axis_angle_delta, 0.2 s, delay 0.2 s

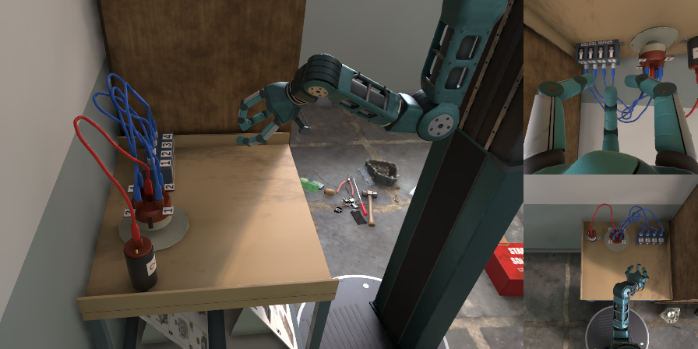R 446 -162 199, 73 -30 -61, 60 71 37, 35, tips 0 -36 153, 28 16 153, 7 -4 137. Base. Camera 659 632 705, -26 -74 -62, -96 29 5

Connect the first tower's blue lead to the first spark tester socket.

position: 0.0 0.0 0.0; gripper: 11.1; thumb: 0.0 -3.8 0.0; index: 3.7 2.1 -0.1; middle: -4.7 2.7 2.0
